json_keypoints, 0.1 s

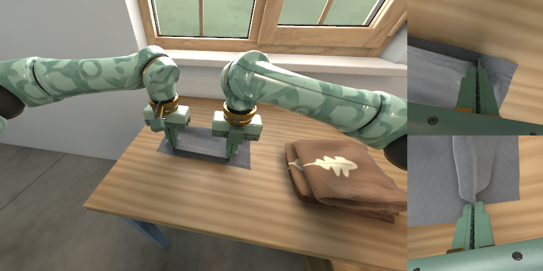R 536 -9 829, 0 0 -100, 3 -100 0, 2. L 542 169 828, 0 -1 -100, 0 100 -1, 2. Base. Head 12 43. Camera 269 17 1133, 71 15 -68, 20 -98 0
{"right": {"points": [536.1, -8.3, 949.0, 535.4, 2.1, 828.9, 536.1, -19.9, 829.0]}, "left": {"points": [542.4, 170.2, 947.8, 541.9, 180.1, 827.7, 542.0, 158.4, 827.9]}, "base": [0.0, 0.0, 0.000], "head": [0.201, 0.752]}

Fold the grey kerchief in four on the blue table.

{"right": {"points": [536.1, -9.4, 948.4, 534.7, 15.0, 828.2, 536.5, -35.0, 828.5]}, "left": {"points": [541.0, 169.7, 947.2, 541.2, 195.3, 827.2, 541.4, 144.7, 827.1]}}
